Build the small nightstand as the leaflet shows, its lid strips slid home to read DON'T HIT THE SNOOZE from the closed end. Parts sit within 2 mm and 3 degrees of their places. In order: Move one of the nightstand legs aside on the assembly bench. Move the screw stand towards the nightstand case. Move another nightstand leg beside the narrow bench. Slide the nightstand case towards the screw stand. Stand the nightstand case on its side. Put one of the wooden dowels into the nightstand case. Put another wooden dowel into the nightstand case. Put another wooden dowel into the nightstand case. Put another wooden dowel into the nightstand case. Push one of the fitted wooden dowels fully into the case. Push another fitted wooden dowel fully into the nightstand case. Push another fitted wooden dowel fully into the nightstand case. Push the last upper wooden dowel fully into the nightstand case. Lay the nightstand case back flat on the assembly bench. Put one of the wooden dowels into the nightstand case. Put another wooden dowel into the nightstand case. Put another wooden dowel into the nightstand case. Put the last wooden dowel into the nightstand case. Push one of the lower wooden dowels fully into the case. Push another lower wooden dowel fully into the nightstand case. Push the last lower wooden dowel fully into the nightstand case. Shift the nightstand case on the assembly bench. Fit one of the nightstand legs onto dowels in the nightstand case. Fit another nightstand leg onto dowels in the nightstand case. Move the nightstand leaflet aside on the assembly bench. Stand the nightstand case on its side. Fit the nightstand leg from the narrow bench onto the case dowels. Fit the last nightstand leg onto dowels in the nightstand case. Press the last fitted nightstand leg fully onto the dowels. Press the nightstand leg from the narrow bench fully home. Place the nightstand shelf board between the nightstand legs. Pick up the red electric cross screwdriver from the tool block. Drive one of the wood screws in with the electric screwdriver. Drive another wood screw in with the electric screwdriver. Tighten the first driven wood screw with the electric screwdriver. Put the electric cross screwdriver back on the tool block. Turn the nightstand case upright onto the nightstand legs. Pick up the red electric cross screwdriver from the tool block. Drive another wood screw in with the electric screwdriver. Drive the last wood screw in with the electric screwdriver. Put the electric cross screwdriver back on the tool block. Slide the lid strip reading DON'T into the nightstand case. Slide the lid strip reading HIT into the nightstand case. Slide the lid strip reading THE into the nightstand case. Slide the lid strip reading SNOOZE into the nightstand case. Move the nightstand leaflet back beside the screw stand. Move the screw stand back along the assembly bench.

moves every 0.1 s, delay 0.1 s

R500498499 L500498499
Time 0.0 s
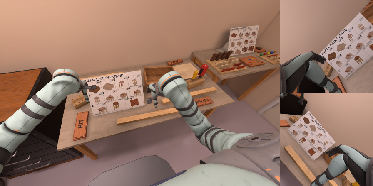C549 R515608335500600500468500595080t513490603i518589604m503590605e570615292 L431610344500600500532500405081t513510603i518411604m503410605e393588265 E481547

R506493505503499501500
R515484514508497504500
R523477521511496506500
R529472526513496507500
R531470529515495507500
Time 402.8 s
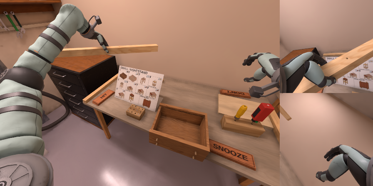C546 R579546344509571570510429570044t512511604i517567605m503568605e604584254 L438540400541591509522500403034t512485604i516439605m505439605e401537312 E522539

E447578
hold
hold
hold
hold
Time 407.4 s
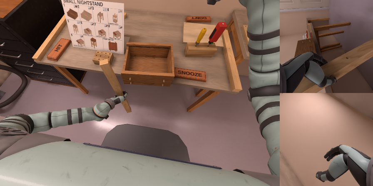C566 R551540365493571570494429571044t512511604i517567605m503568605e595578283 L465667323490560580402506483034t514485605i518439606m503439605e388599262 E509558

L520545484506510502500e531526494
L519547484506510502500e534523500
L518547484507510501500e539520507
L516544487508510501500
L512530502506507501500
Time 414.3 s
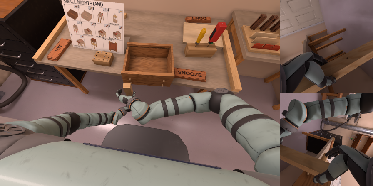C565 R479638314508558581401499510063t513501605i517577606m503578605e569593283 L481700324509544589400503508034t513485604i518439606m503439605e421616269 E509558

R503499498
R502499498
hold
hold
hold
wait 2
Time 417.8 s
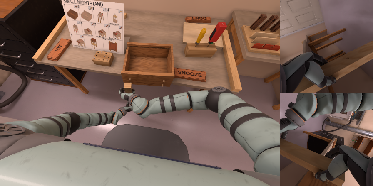C565 R478646322507555583400502506039t513509605i518562605m504561605e567593284 L481700324509544589400503508034t513485604i518439606m504438605e421616269 E509558

Rt500502499i500501500
Rt501519497i500491497m500495499
Rt503534491i499480493m500490497
Rt504542484i499473489m500485495
hold
Rt504542483i498471488m501483494 L500498499500500499500
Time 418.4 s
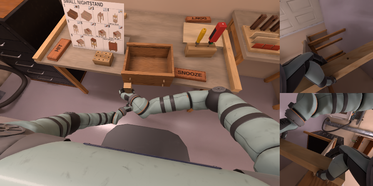C565 R478646322507555583400502506033t513514604i518560605m503560605e567593284 L481700324509544589400503508034t513485604i517439605m504439605e421616269 E509558

hold
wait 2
Lt502475493i499517495m500509497
R501499499500500499500 Lt501491499i500506499m500503499
Rt504543482 Lt500501500i500499500m500499500
Lt500501500i500499500m500499500
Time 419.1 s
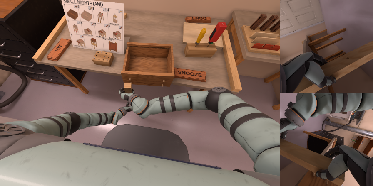C565 R478646322507555583400502507033t514513605i521558605m505559605e567593284 L481700324509544589400503508035t513486604i518438606m504437605e422616269 E509558

Lt500501500i500499500m500499500
Lt500502500i500498500m500498500
Lt500505500i500495500m500495500
Lt499509500i500489500m500490500
Lt499511500i500487500m500487500
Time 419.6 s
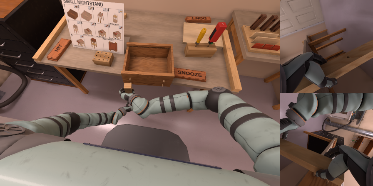C565 R478646322507555583400503507033t514513605i521558605m505559605e567593284 L481700324509544589400504508048t513492605i518431606m504431606e421616269 E509558

Li500492500m500491500
Lt500504500
hold
hold
Rt505543481
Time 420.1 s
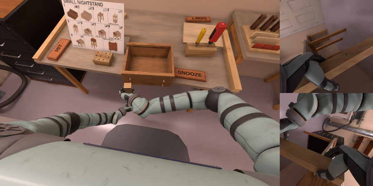C565 R478646322507555583400503507033t514513605i521558605m505559605e567593284 L480700324509544589400504508064t513500605i518423606m503422606e421616269 E509558

hold
hold
L501498499
L500495493
L499492486
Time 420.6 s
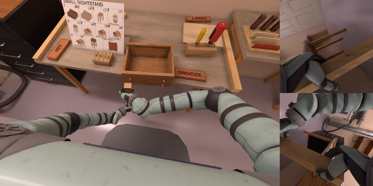C565 R478646322507555583400503507033t515513605i521559605m505559605e567593284 L481700323509544589400504508064t513500605i518423606m503422606e421616269 E509558

L497487477
L495481470501499499500
L486474474502496494500
L477469482504492488500
L474467490504490485500
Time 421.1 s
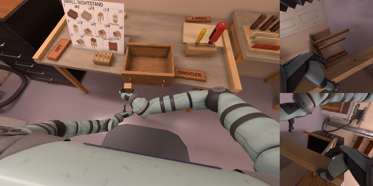C565 R478646322507555583400503507033t515513604i521559605m505559605e567593284 L476690311507543590401509504064t513500605i518423606m503422606e408614260 E509558

L475465494504490484500
L476463497504490484500
L477462500503490484500
L479461503502489484500
L480459506501489484500
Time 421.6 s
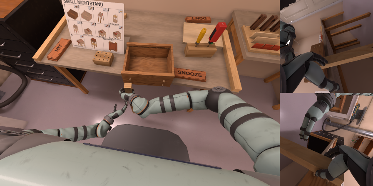C565 R478646322507555583400503507033t515513604i521559605m505559605e567593284 L462671310501538593408538486064t513500605i518423606m503422606e394608251 E509558

L482458510501490484500
L483456513501490484500
L485455516499490484500
L487455519498490484500
L489453524498491484500
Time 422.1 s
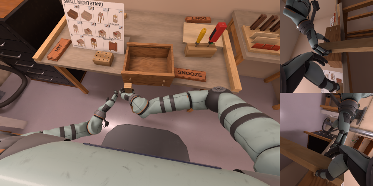C565 R479646322507555583400503507033t515513604i521559605m505559605e567593284 L452646318495541591430563467064t513500605i518423606m503422606e383599244 E509558

L491453527497491485500e491489504
L493454529496491485500e493492508
L496455531496492486500e496495510
L498456533495493487500e499497514
Rt503543482i495471488 L500457535494494487500e502498520
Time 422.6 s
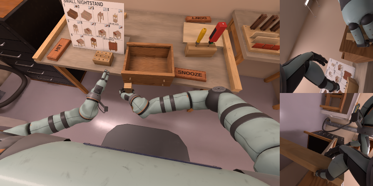C565 R479646322507555583400503507033t515513604i521559605m505559605e567593284 L448624333493550586453575453064t513500605i518423606m503422606e380595247 E509558

L503459537494494487500e505499526
L505462538493494488500e508500532
L507464540492495489500e511499537
L510467542491496490500e513497542
L513470543490496491500e517494546
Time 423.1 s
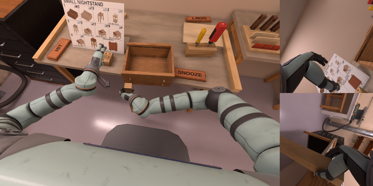C565 R479646322507555583400503507033t516513605i519559605m504559605e567593284 L451605355498563578476575439064t513500605i518423606m503422606e383594262 E509558

L516474544489496491500e522493547
L520479545488497492500e527492548
L523485545487498493500e531490547
L527495544486498494500e536489545
L531504541485499496500
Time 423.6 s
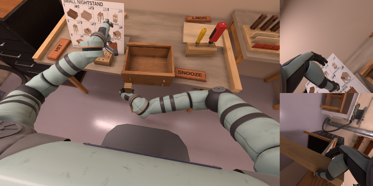C566 R478646322507555583400503507033t516513605i519559605m504559605e567593284 L461595379504579562490562422064t513500605i518423606m503422606e396590288 E509558

L534515535485500498500
L535525528485500499500
L534533519486500501500
L532539512487500502500
Rt501543482 L529543506488500503500
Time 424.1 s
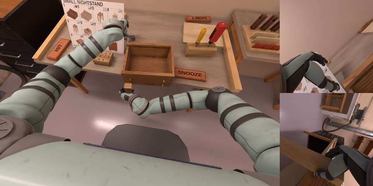C566 R478646322507555583400503507033t516513605i519559605m504559605e567593284 L479608395506592538492538408064t513500605i518423606m503422606e418586304 E509558

L525545502490500504500
L516543503494500503500e528500504
L506538506
L500527505
L499517502
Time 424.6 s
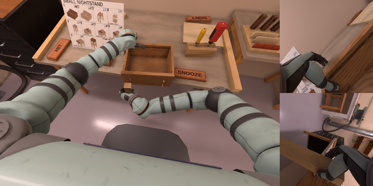C566 R478646322507555583400503507033t514513604i519559605m504559605e566593284 L488631398502597526490526404064t513500605i518423606m503422606e435586308 E509558

L500508500
L500501499
L500498499500500500500
hold
Lt500498500i500501500m500502500
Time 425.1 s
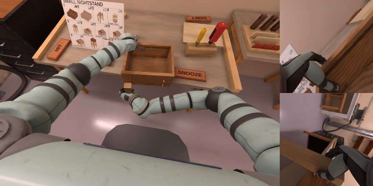C566 R478646322507555583400503507033t514513604i519559605m504559605e567593284 L488634399502597526490526404064t513500605i518423606m503422606e437587308 E509558

Lt500496500i500503500m500504500
Lt500496500m500504500
Lt500496500i500503500m500505500
Lt500496500i500503500m500505500
Lt500496500i500503500m500505500
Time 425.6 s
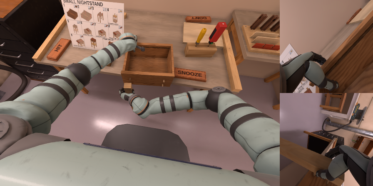C566 R478646322507555583400503507033t514513604i519559605m504559605e567593284 L488634399502597526490526404056t513495605i518426606m504427606e437587308 E509558

Lt500496500i500503500m500505500
Lt500496500i500503500m500505500
Lt500496500i500504500m500506500
Lt500496500m500506500
Lt500496500i500504500m500506500
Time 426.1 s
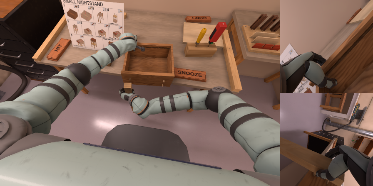C566 R478646322507555583400503507033t514513604i519559605m504559605e567593284 L488634399502597526490526404043t513489605i518431606m504436606e438587308 E509558

Lt500496500i500505500m500506500
Lt500496500i500505500m500506500
Lt500496500i500506500m500506500
Lt500496500i500506500m500506500
Lt500495500i500507500m500506500
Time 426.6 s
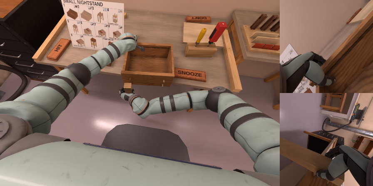C566 R478646322507555583400503507033t514513604i519559605m504559605e567593284 L488634399502597526490526404029t513484605i517439606m504445606e437587308 E509558

Lt500495500i500507500m500506500
Lt500495500i500507500m500506500
Lt500497500i500507500m500501499
Lt499500500i500507500
Li500506499
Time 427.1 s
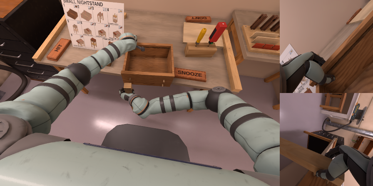C566 R478646322507555583400503507033t514513604i519559605m504559605e567593284 L488634399502597526490526404018t513480605i518449606m504449606e437587308 E509558

Lt501482495i500511496m500509497
Lt504466486i499520490m500514494
Lt506457477i498527484m501517492
hold
Li499527484m503517491
hold
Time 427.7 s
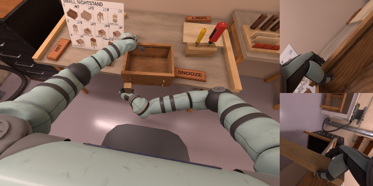C566 R478646322507555583400503507033t514513604i519559605m504559605e567593283 L488634398502597526490526404014t512477604i517451606m500451606e437587307 E509558

hold
hold
hold
hold
L501497498
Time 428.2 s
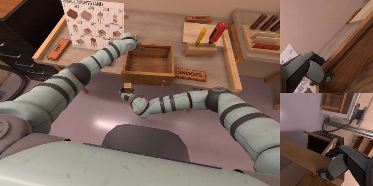C566 R478646322507555583400503507033t514513604i519559605m504559605e567593284 L488634399502597525490525404014t513477604i518451606m504450606e438587308 E509558

L502497497
hold
hold
R502496506e499494505
R504495514500501501500e499491507
R505495516500502501500
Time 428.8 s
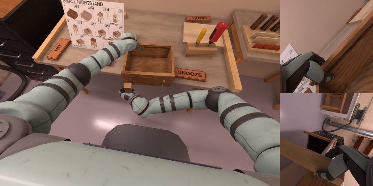C566 R479646323507555583400503507033t514513604i519559605m504559605e567592284 L488634398502597525490525404014t513476604i518450606m504450606e438587307 E509558

R504495514500502501500
R503496508
R501496501
hold
hold
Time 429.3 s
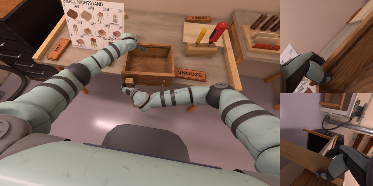C566 R480645329508555583400501509033t514513604i519559605m504559605e567589286 L488634398502597525490525404014t513476604i518450606m504450606e438587307 E509558

hold
R501498498
hold
R501498497
hold
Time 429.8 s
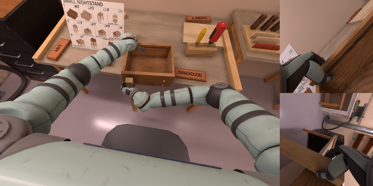C566 R480645329508555583400501509033t514513604i519559605m504559605e567589286 L488634398502597525490525404014t513476604i518450606m504450606e438587307 E509558

R501498498
hold
hold
hold
L501496498
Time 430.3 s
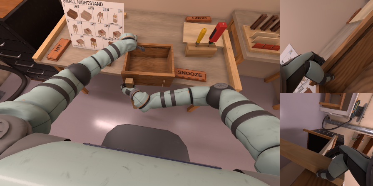C566 R480645329508555583400501509033t514513604i519559605m504559605e567590285 L488634398502597525490525404014t513477604i518450606m504450606e438587307 E509558

hold
hold
hold
hold
R500497499
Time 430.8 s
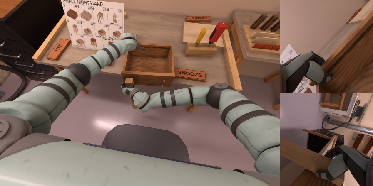C566 R480645329508555583400501509033t514513604i519559605m504559605e567590285 L488634398502597525490525404014t513477604i518450606m504450606e438587307 E509558

hold
hold
hold
R501498500499501500500t504543482m500483493
R502498501498501501500
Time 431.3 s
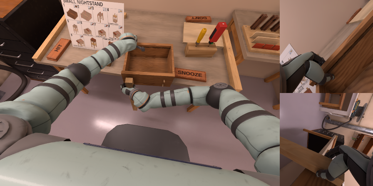C566 R480645329508555583400501509033t514513604i519559605m504559605e567590285 L488634398502597525490525404014t513477604i518450606m504450606e438587307 E509558

R502498502
R502498502499500500500
R501497501
Li498529484m500518491
hold
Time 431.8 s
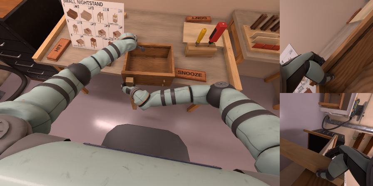C566 R480645330508558581400501510033t515513605i520559605m505559605e567589286 L488634398502597525490526404014t514476604i518450606m504450606e438587307 E509558

hold
R501498502
R502498506
R502497509
R502497510 L501497497t505462478i498530482m500520489
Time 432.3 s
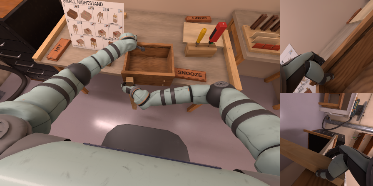C566 R480645331508558581400501509033t516513605i520559605m505559605e567588286 L488634399502597526490526404014t514475604i518449606m505449607e438587307 E509558

R503497510
R503498510i497472488m499486495
Lt505463478i498531483m501520489
R504497507
hold
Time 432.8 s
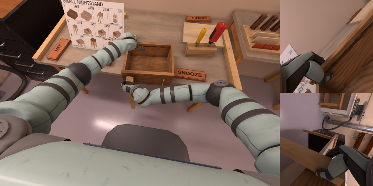C566 R480645333508559581400501509033t517513604i517559605m505559605e566588287 L488634399502597526490526404013t513473603i518447606m504447607e438586308 E509558

hold
R503497506
hold
R503497506
hold
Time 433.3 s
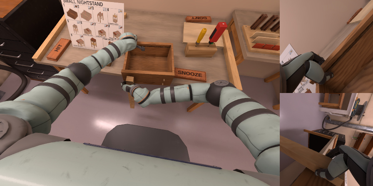C566 R480645333508559581400501509033t518513604i516559605m505559605e566588287 L488634399502597526491526404013t514472603i518446607m506446608e438586307 E509558

R503497506
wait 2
R503497500
R502497494
R501497490
R500497487
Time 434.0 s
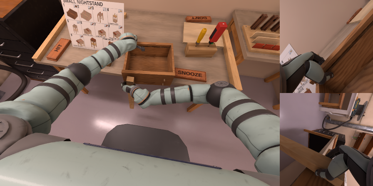C566 R481645331509558581400502510033t517513604i516559605m504559605e567588286 L488634398502597526491526404013t514472603i518447606m506447607e438586307 E509558

R500497490
hold
hold
hold
hold
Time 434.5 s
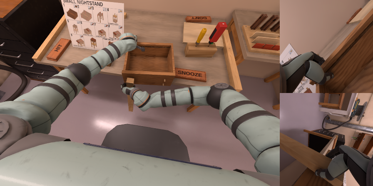C566 R480645329509558581400501510033t517513604i515559605m504559605e567590285 L488634398502597526491526404013t514473603i518447606m506448607e438587307 E509558

Li498530483m498519490
hold
hold
hold
R502496500500498498500
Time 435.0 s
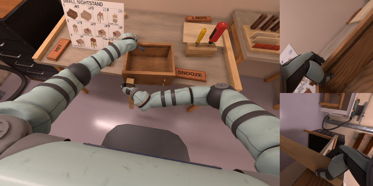C566 R480645329509558581400501510033t517513604i515559605m504559605e567590285 L488634398502597526490526404013t513474603i518448606m501448607e438587307 E509558

R503495502500497496500
R503496501500498497500
hold
hold
hold
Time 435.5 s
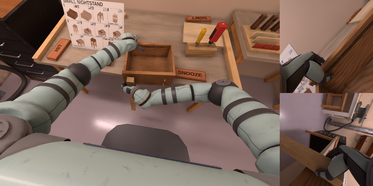C566 R481644330509558581400506507033t517513604i515559605m504559605e568587287 L488634398502597526490526404013t513474603i518448606m501448607e438587307 E509558

hold
hold
hold
R501497498500499498500 Lt504462478i498529484m504519490
R502497498500497497500
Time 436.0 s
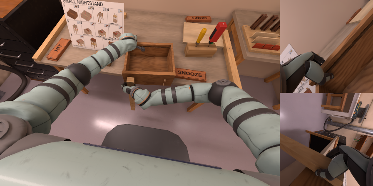C566 R481644330509558581400506507033t517513604i515559605m504559605e568587287 L488634398502597525490526404013t513474603i518448606m501448607e438587307 E509558

hold
hold
hold
Lm504520489
hold
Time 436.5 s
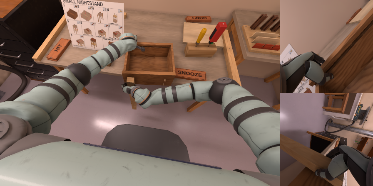C566 R482644330508558581400508504032t517513604i515559605m504559605e568585288 L488634398502597525490526404013t512474603i518448606m500449607e438587307 E509558

Lm503519490
Li498530484m500517492
hold
hold
R501499498499499499500 Lm497516493
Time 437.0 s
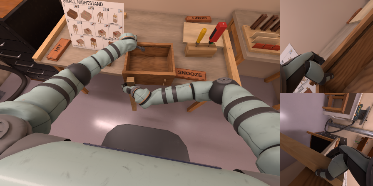C566 R482644330508558581400508504032t517513604i515559605m504559605e568585288 L488634398502597525491526404013t513474603i518448606m508448607e438587307 E509558

R501501498498499498500
R501500498499499499500
hold
Lt504462477m499517491
R501498498
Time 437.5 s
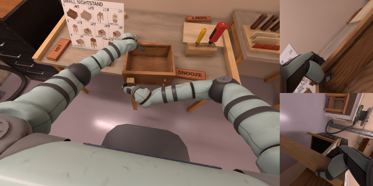C566 R482645330508559581401510502032t517513604i515559605m504559605e567584289 L488634398502597526491526404013t512474603i518448606m506448607e438587307 E509558

hold
Lt504462478m497516493
hold
hold
R500496500501500500500 Lt505462477i499530484m499518491
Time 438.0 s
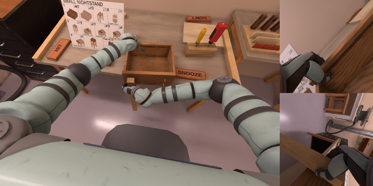C566 R482645330508559581400510502032t517513604i515559605m504559605e567585289 L488634398502597526491526404013t512474603i517448606m505448607e438587307 E509558

R500496502501500499500
R500496503501500499500
R500497502
R501497502
R501497501
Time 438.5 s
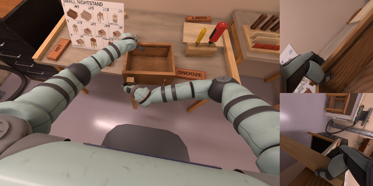C566 R481645331508558581401511502032t518513604i515559605m504558605e567584289 L488634398502597526490526404013t512474603i517448606m504448607e438587307 E509558

hold
hold
hold
hold
R501498502
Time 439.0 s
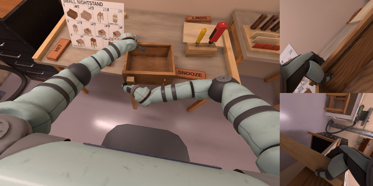C566 R482645331508558581401511503032t518513604i515559605m504558605e567584289 L488634398502597526490526404013t512474603i517448606m504448607e438587307 E509558

R501498507
R502498509
R502498510
R502499510
R503499510
